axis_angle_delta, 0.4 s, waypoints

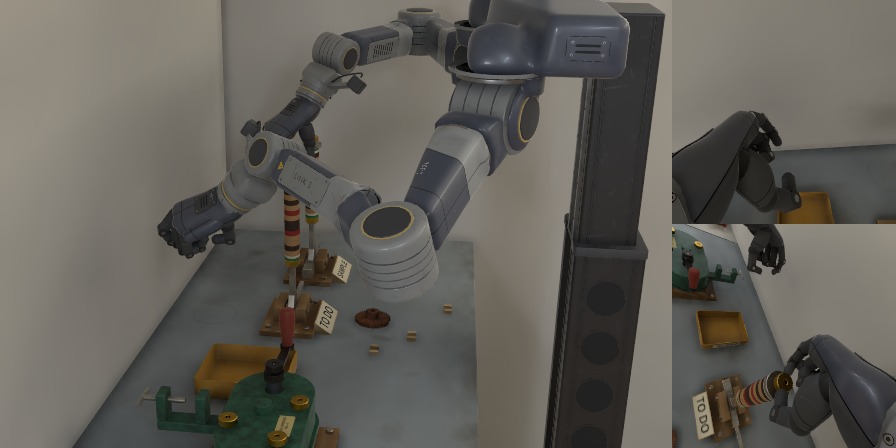R 427 -120 293, -1 0 -100, 72 69 -1, 10, tips 17 29 107, 18 64 108, 7 44 64, -10 41 57, -21 40 52. L 523 153 253, 14 -48 -86, -96 -29 0, 24, tips 16 -19 106, 17 -74 108, 7 -43 74, -10 -40 66, -21 -39 59. Base. Camera 130 1460 782, 13 -93 -34, -99 -14 1

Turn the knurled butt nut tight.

right position: -0.2 0.0 -0.1; rotation: -0.01 0.00 -1.00 39.3; gripper: 0.0; thumb: 0.1 0.4 -0.2; index: 0.1 -0.7 -0.2; middle: 0.0 0.1 -0.1; ring: -0.1 0.2 -0.2; little: 0.0 0.2 -0.1
left position: 0.0 0.0 0.0; gripper: 2.4; thumb: 0.0 0.0 0.0; index: 0.0 -0.1 0.0; middle: 0.0 0.0 0.0; ring: 0.0 -0.1 -0.1; little: 0.0 0.0 0.0
base: 0.0 0.0 0.0
